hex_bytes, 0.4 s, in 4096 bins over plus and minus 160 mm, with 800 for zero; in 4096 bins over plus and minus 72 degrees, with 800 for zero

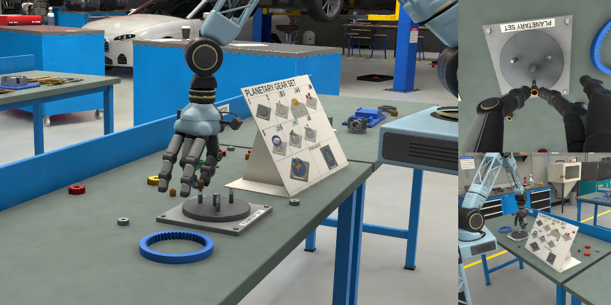R -56 406 1500, -1 100 -2, -55 -2 -83, 11, tips 0 -18 175, 30 95 176, 0 15 177, -30 95 176. Camera 1351, 1 22 97, 100 -3 0

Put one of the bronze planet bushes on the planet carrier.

7FA7F98EE800800800FFF800800800800800800800800800800800800
